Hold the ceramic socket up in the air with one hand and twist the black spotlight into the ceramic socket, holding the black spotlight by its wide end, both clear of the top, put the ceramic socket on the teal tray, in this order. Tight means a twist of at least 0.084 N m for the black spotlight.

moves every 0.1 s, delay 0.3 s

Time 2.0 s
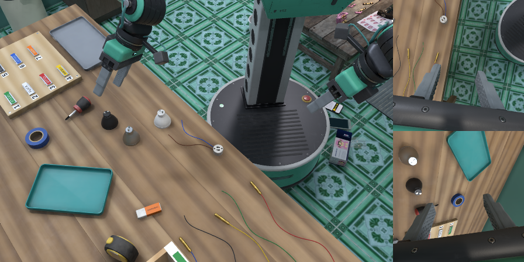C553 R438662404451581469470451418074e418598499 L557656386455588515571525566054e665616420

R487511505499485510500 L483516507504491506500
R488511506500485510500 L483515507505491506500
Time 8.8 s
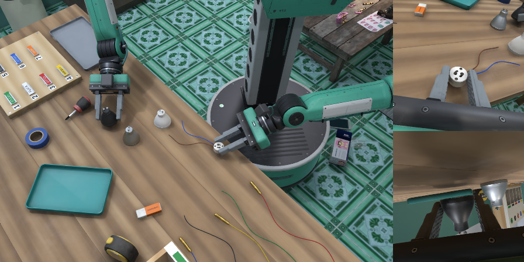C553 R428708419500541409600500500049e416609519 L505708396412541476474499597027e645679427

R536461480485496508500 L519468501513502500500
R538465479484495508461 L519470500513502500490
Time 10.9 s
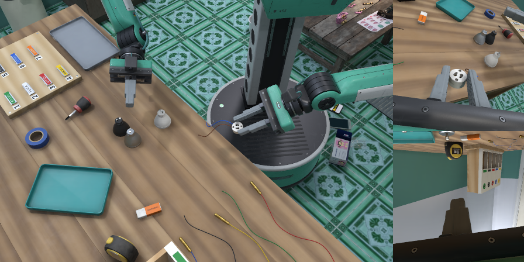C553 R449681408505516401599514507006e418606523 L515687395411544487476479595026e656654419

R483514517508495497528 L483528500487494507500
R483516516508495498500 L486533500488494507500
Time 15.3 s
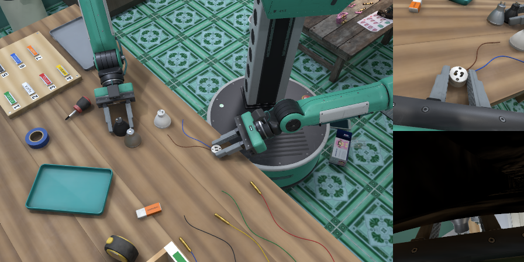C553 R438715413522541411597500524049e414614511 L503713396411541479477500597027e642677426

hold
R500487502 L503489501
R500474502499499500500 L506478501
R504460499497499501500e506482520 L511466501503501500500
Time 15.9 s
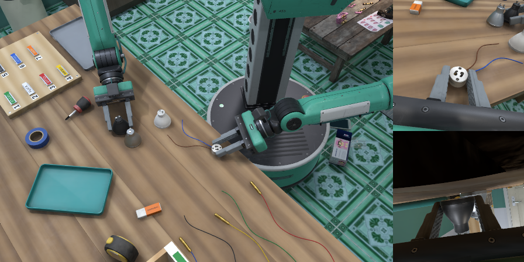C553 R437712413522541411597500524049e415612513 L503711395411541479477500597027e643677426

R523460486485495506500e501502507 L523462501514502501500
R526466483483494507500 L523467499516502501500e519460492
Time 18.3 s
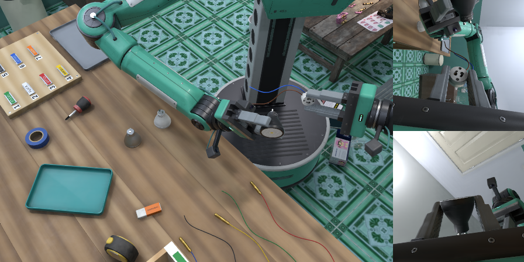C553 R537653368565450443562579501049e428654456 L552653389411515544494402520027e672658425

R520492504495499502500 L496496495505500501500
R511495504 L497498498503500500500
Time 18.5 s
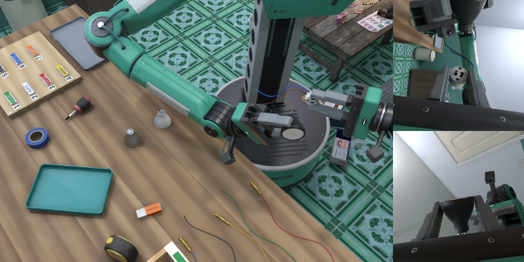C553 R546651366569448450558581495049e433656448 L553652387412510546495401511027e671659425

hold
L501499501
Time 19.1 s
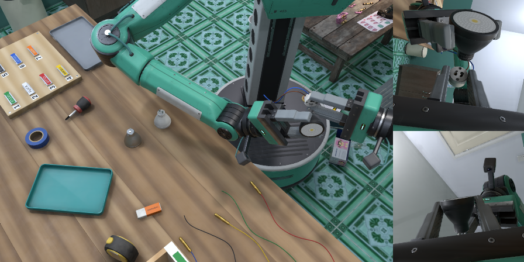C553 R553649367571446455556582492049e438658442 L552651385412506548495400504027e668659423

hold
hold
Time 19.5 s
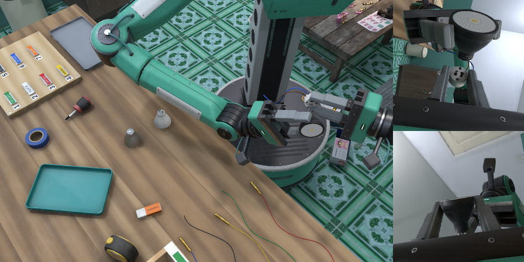C553 R553649367572447454556583492049e438657442 L552651385412506548495400504027e668659423

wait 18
R503499504500499499500
R505499507499498499500
R506500509
R506500510500499500500
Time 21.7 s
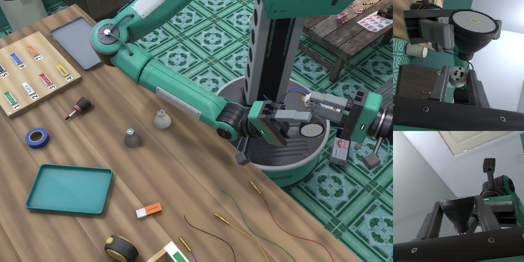C553 R553649367572447455556582492049e438658442 L552651385412506548495400504027e668659423

R505499509500499500500
R503499507
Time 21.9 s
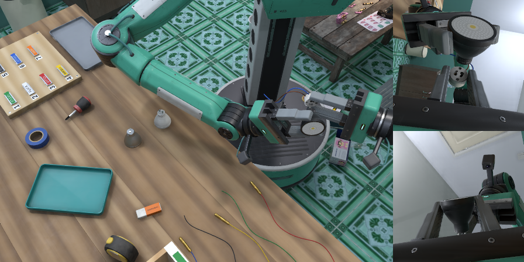C553 R554649368572446456557582492049e438658442 L552651385412506548495400504027e668659423

R502499505
R501499504
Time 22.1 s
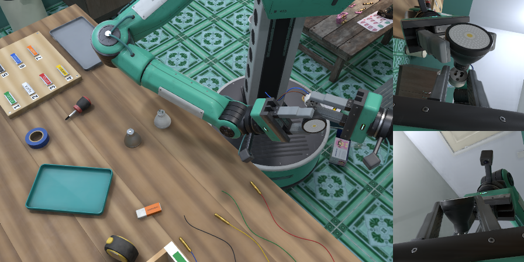C553 R555649370572446456557582493049e438658442 L552651385412506548495400504027e668659423

R501499503
hold
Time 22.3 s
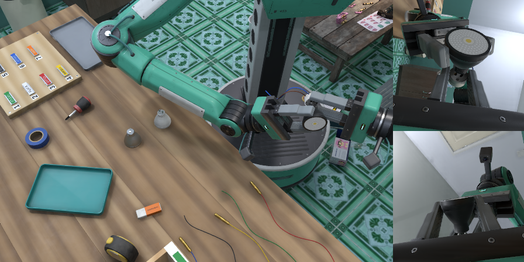C553 R555649371572446457557582493049e438658443 L552651385412506548495400504027e668659423

hold
hold
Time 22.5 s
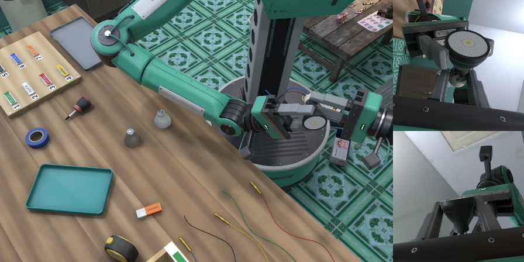C553 R555649372572446457557582493049e438659443 L552651385412506548495400504027e668659423

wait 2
R502499502
R502499503
R501499503
R501499503
R501499504
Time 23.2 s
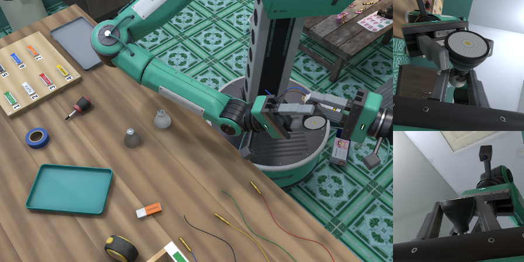C553 R556649372572446457557582493049e438659443 L552651385412506548495400504027e668659423

R501499505
R501499504
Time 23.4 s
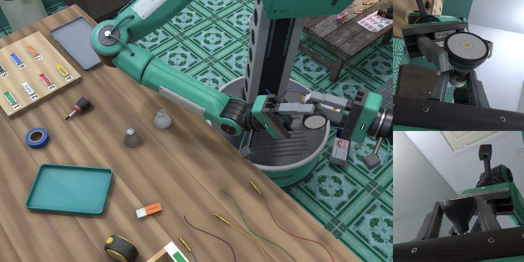C553 R556649372572446457557582493049e437659443 L552651385412506548495400504027e668659423

R501499504
R501499504
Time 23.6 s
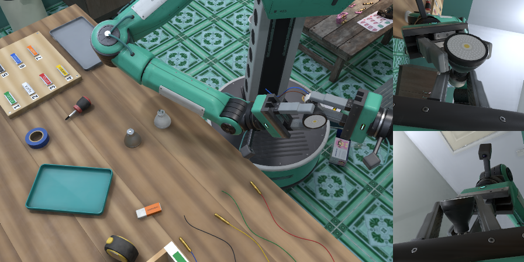C553 R556649373572446457557582493049e437659444 L552651385412506548495400504027e668659423

hold
hold
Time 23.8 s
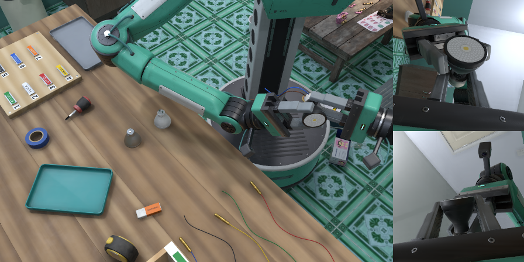C553 R556649374572446457557582493049e437659444 L552651385412506548495400504027e668659423

hold
hold
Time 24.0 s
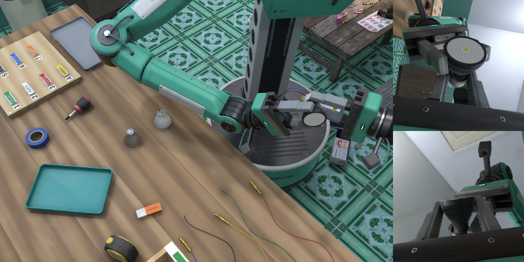C553 R556649374572446456557582492049e437659444 L552651385412506548495400504027e668659423

R502499502500500504500
R502499502500500508500
R501499502500500512500
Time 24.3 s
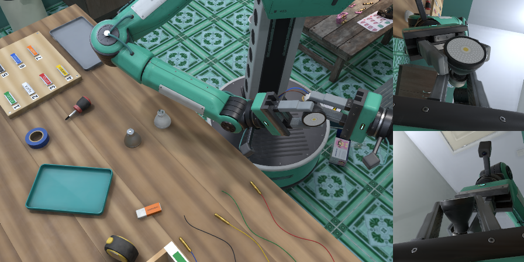C553 R556649374572446456557582492049e437659444 L552651386412506548495400504027e668659423

R501500503501501515500
R501500502501501517500
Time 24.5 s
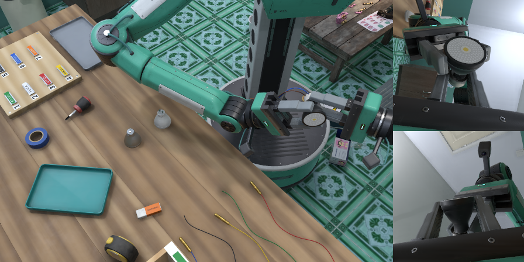C553 R556649374573448456555583492049e436658444 L552651385412506548495400504027e668659423

R501500502501500517500e492479504
R502500502501500518500
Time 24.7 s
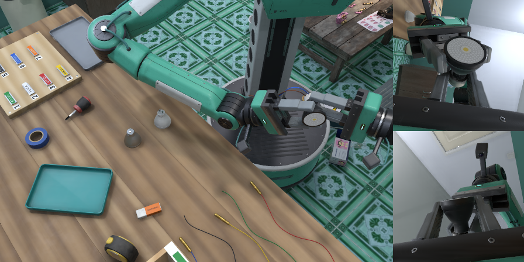C553 R556649374577454456548588493049e435656445 L552651385412506548496400504027e668659423

R502500502501500518500
R501499502501500517500
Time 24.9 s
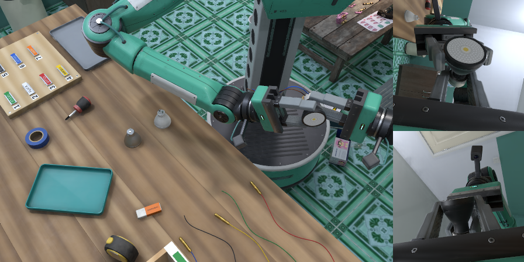C553 R556650374582465455536593493049e432652447 L552651386412506548496400504027e667659423

R501499502501501517500
R501499502501501517500
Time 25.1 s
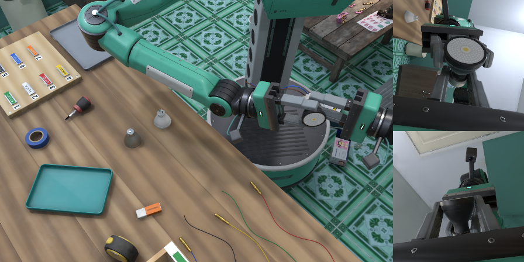C553 R556650374587480454520598494049e430646449 L552651385412505548496400504027e668659423

R501499502501500517500
R501499502501500517500
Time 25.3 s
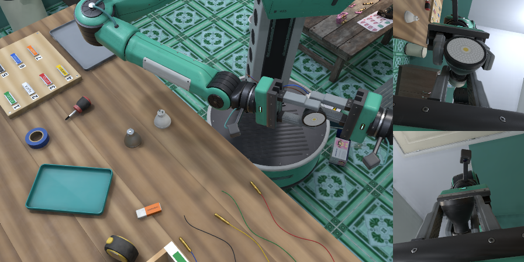C553 R556650374588491454507600495049e429643449 L552650385412505548496400504027e667659423

R501499503501501517500e502466496
R501499503501501517500
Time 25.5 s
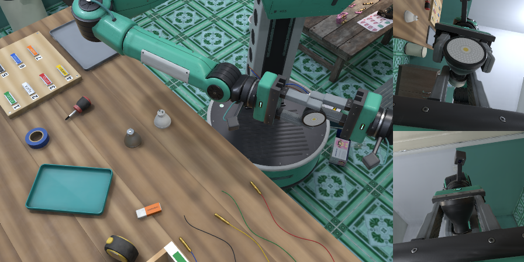C553 R556651374589501453497600495049e429641449 L552650385412505548496400504027e667659423

R501499502501501517500e506472494
R501499502501501515500
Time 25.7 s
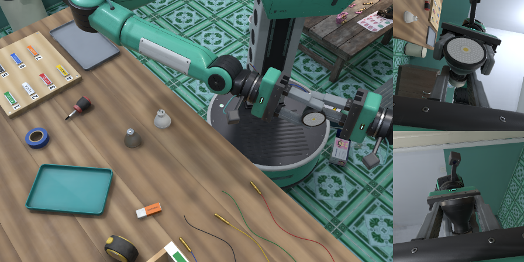C553 R556651374588513454484599496049e429631448 L552650385412505548496400504027e667659423

R501499502501500512500
R501498502501500509500
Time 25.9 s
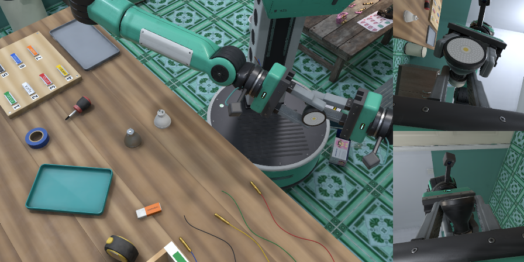C553 R556651374585524453471596497049e430626448 L552650386412505548496400504027e667659423

R500498502500500507500
R501499501
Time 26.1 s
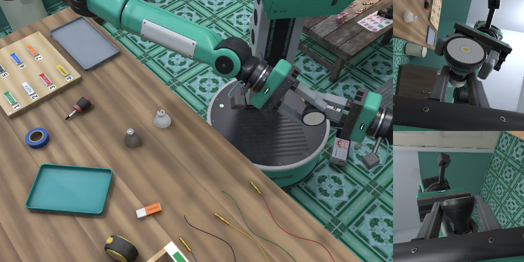C553 R556651374581535453460591498049e431621447 L552650386412505548496400504027e667659423

R501498499500500502500
hold
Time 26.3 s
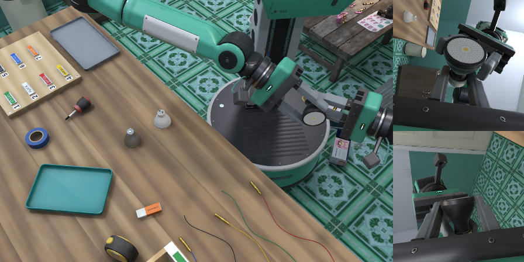C553 R556651374579540453454589498049e432618446 L552650385412504548497400504027e667660423

hold
hold
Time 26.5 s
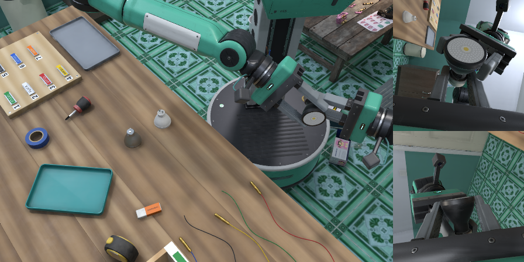C553 R556651374577542453451587498049e432618446 L552650385412504548497400504027e667660424

R501498501500501501527
hold
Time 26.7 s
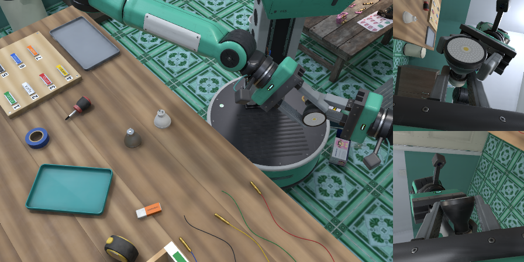C553 R556651374577542453451587498049e432617445 L552650385412504547497400504027e667660424

R501499501
hold
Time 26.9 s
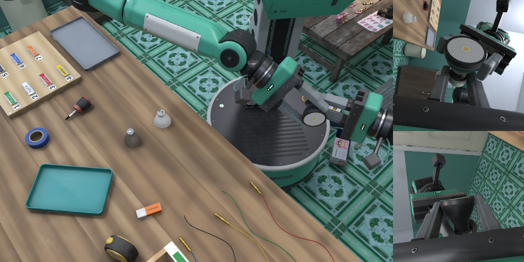C553 R556651374577542453451587498052e432617445 L552650385412505548497400504027e667660424

R498500501501498501500 L498498502
R494499501502496502500e500492502 L494497501499500502500
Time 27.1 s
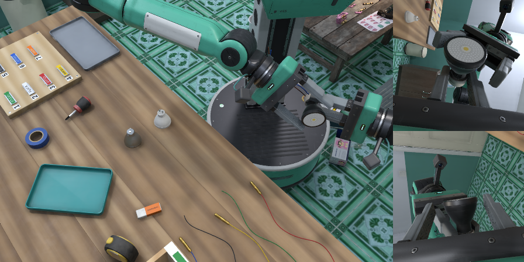C553 R556651374577543452451587498076e432617445 L552651385412506548495400504027e668659423

R488497501504493503500e497495505 L489496501499500503500
R483496501506490503500e495507505 L483496502500501503500
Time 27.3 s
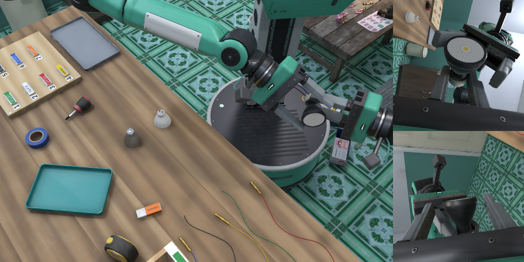C553 R556651374577543453450587499076e432617445 L552651385412506548495400504027e668659423

R480495502508488504500 L478496502500501504500
R476495502509486504500 L476495501500500505500
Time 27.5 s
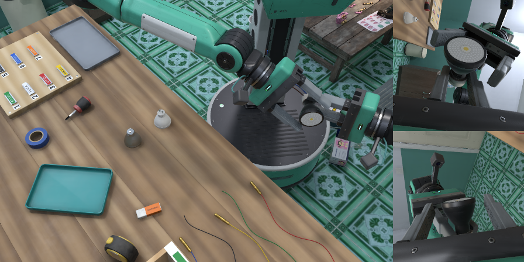C553 R553651373578546456449586498076e432616446 L550650385412505548497400505027e666659423

R475494502510484505500 L476494501500500505500
R475494502511484505500 L475494502499501505500
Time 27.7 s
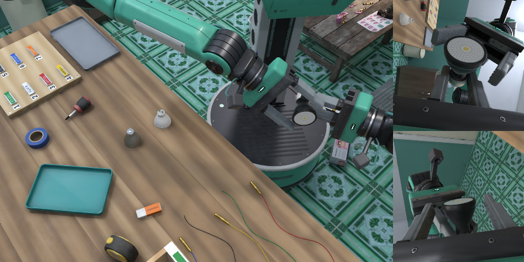C553 R549650373580550465447585499076e431617448 L546649385413503549499400504027e663660422

R476494502511485505500 L475494502499500505500
R476495502511486505500 L474494502499500505500
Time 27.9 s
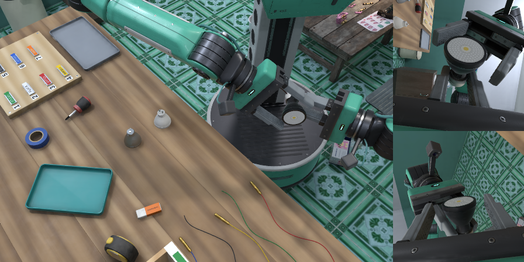C553 R543650373581554478444583499076e430620449 L540649385413499549503400504027e658661421

R475495502511486505500 L475494502499501505500
R475495502511486505500e513494484 L475494501500500505500
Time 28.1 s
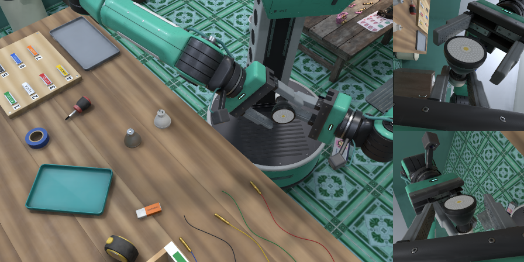C553 R537648373581559492441581499076e430621448 L534647385413497549507400505027e653662421

R475495501512486506500e515493483 L475494501500500505500
R475495501512487506500e516494482 L475494502499500505500
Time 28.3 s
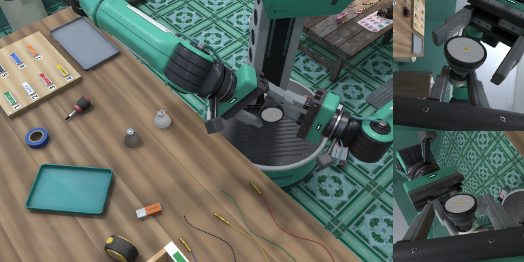C553 R532647373579561505439579499076e432621446 L528646385413494550511401506027e647662420

R477496502511488506500 L477495502499500505500
R481497502510489505500 L480495502500501504500
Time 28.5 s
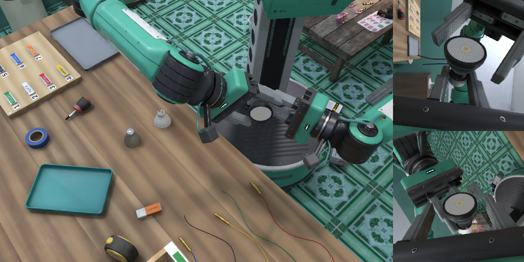C553 R526646373575563519436577499076e434620443 L523645385414490550514401505027e641663420

R485498502508491504500 L484496502500501503500
R489498502506494504500 L489496501500500502500
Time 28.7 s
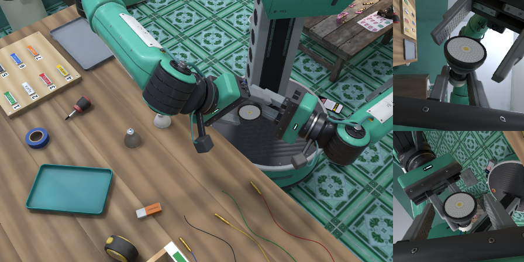C553 R519645373569563535433574499076e438618438 L516644385415487550519402506027e632663420

R494498502504497503500 L494497502500499502500
R498499501 L498498502
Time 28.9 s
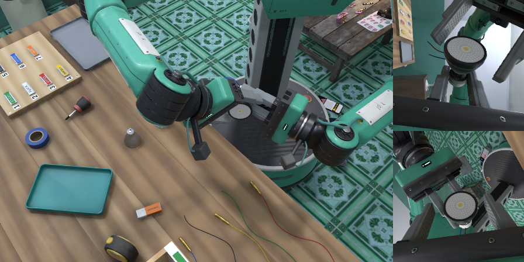C553 R516645374566563542431573499076e440618436 L513644386415485551521402506027e630663420

L500498502
L501498501
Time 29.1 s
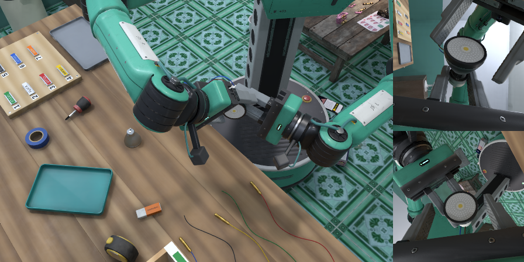C553 R513644374563562547430571500076e442618434 L510643386415484551522403506027e626663420

hold
hold
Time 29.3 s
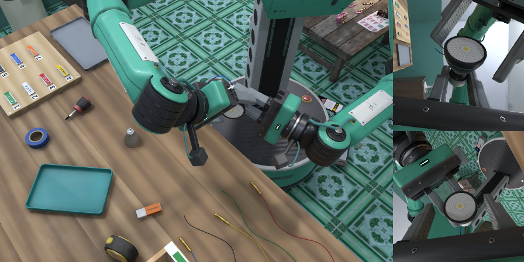C553 R513644374562562547429571500076e442618434 L510643386415483551523403506027e626663420

R501499502500499500500
R502499502
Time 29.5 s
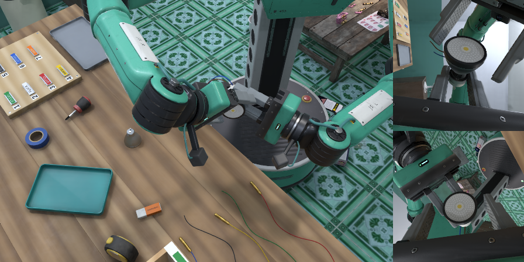C553 R513645374562562547429571500076e442618434 L510643386415483550523403506027e626663420

hold
hold
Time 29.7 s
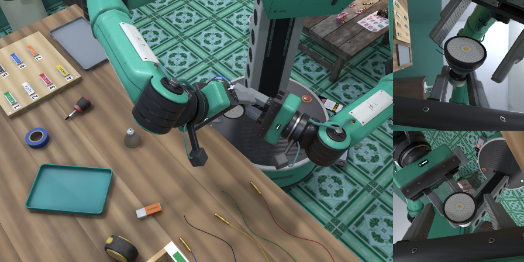C553 R513645374562562547429571500076e442618434 L510643386415483550523403506027e626663420

hold
hold
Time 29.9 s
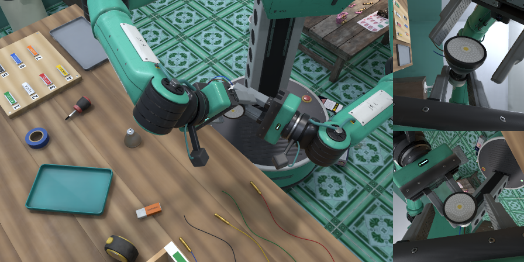C553 R513645374562562548429571499076e442618434 L510643386415483550523403506027e626663420

hold
hold
